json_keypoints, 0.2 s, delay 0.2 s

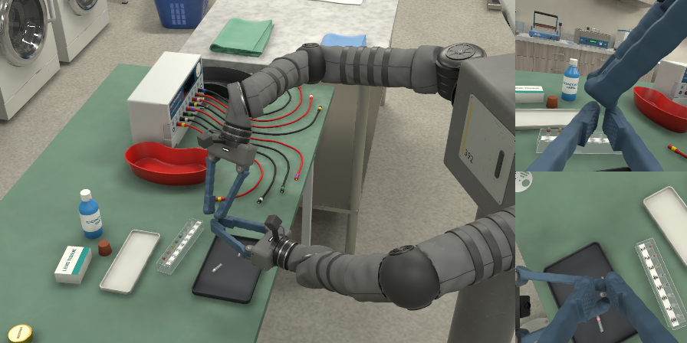R 640 -147 164, 37 33 -87, 67 -74 0, 12. L 634 -146 126, 67 -75 0, -75 -67 2, 5. Camera 819 1003 1130, -19 -78 -60, -97 24 -2
{"right": {"points": [594.7, -187.5, 268.0, 628.8, -135.5, 164.1, 650.2, -159.2, 164.2]}, "left": {"points": [553.8, -56.0, 126.3, 624.3, -153.9, 126.7, 643.1, -137.1, 126.1]}}

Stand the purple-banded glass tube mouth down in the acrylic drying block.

{"right": {"points": [594.7, -187.5, 267.9, 630.7, -137.6, 164.1, 648.3, -157.1, 164.2]}, "left": {"points": [553.9, -56.2, 126.4, 621.9, -156.4, 126.8, 645.9, -134.9, 126.8]}}
